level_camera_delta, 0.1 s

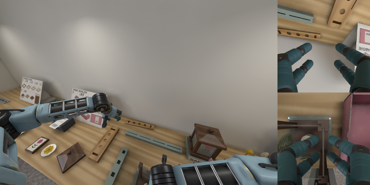R 89 553 141, 9 97 21, 94 -2 -33, 16, tips 19 -16 131, 19 16 131, -19 16 131, -19 -15 131. L -165 450 448, 5 88 46, -99 0 10, 41, tips 19 29 131, 19 -29 131, -19 -29 131, -19 29 131. Base. Head 21 30. Camera 1521, 0 51 86, 100 0 0

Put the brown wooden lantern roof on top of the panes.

R502465500500500500506t500497500i500502500m500502500r500497500 L477500479496492501501t500500500i500500500m500499500r500500500 B500500500
